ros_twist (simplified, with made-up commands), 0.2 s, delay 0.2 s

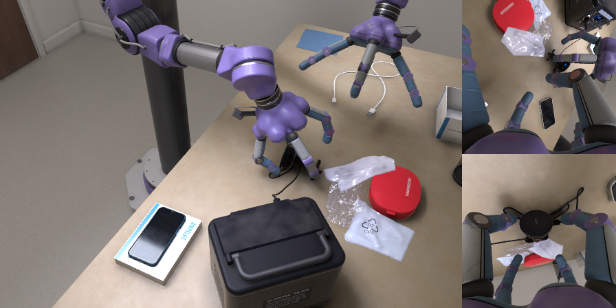R 747 -148 57, 33 33 -89, 39 81 44, 124, tips 0 -72 179, 71 0 179, 0 71 179, -71 0 179. L 756 48 148, 14 -61 -78, 30 -73 62, 46, tips 0 33 179, 146 0 157, 0 -33 179, -146 0 157. Camera 1114 -758 736, -50 51 -70, 71 70 0

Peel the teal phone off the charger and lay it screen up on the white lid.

right_twist: {linear: {x: 0.000, y: 0.000, z: 0.000}, angular: {x: 0.00, y: 0.00, z: 0.00}}
right_gripper: {position: 0.105}
right_thumb: {thumb_x: 0.000, thumb_y: 0.059, thumb_z: 0.000}
right_index: {index_x: -0.062, index_y: 0.000, index_z: 0.000}
right_middle: {middle_x: 0.000, middle_y: -0.062, middle_z: 0.000}
right_ring: {ring_x: 0.062, ring_y: 0.000, ring_z: 0.000}
left_twist: {linear: {x: 0.000, y: 0.000, z: 0.000}, angular: {x: 0.00, y: 0.00, z: 0.00}}
left_gripper: {position: 0.045}
left_thumb: {thumb_x: 0.000, thumb_y: 0.000, thumb_z: 0.000}
left_index: {index_x: 0.000, index_y: 0.000, index_z: 0.000}
left_middle: {middle_x: 0.000, middle_y: 0.000, middle_z: 0.000}
left_ring: {ring_x: 0.000, ring_y: 0.000, ring_z: 0.000}
